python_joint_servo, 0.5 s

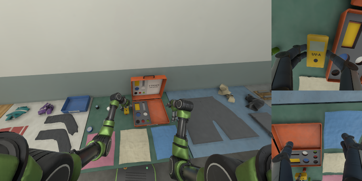R joints 12 2 119 15 -84 160, 508 -281 184, 0 0 -100, -98 -21 0, 126, tips 0 -75 146, 12 74 147, -12 74 147. L joints -4 16 83 38 -85 104, 590 118 77, 7 1 -100, 18 -98 0, 45, tips 0 31 144, 12 -31 146, -12 -31 146. Torso joints 716. Base. Camera 113 3 900, 67 3 -75, 4 -100 0
right.servo_j([0.206, 0.035, 2.077, 0.263, -1.462, 2.789])
right.gripper.move(0.126)
right.move_thumb(0.000, -0.075, 0.146)
right.move_index(0.012, 0.074, 0.147)
right.move_middle(-0.012, 0.074, 0.147)
left.servo_j([-0.072, 0.273, 1.449, 0.661, -1.476, 1.815])
left.gripper.move(0.045)
left.move_thumb(0.000, 0.031, 0.144)
left.move_index(0.012, -0.031, 0.146)
left.move_middle(-0.012, -0.031, 0.146)
torso.move(0.716)
base.move(0.000, 0.000, 0.000)

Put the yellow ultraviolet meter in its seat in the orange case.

right.servo_j([0.204, 0.034, 2.076, 0.262, -1.459, 2.790])
left.servo_j([-0.219, 0.394, 1.274, 0.634, -1.352, 1.880])
left.gripper.move(0.030)
left.move_thumb(0.000, 0.017, 0.141)
left.move_index(0.012, -0.020, 0.144)
left.move_middle(-0.012, -0.020, 0.144)
